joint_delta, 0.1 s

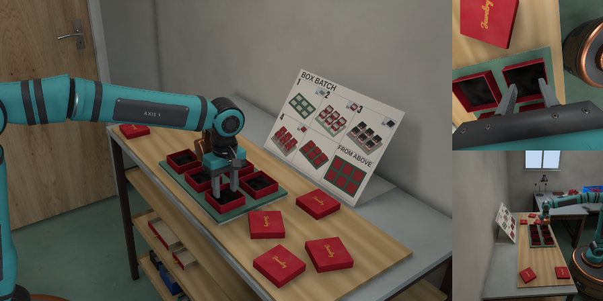R joints -1 4 102 0 73 -102, 689 10 73, 0 0 -100, -97 -23 0, 45. Camera 348 -932 780, 30 81 -50, 94 -34 0

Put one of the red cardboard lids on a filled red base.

R505500495500505495500
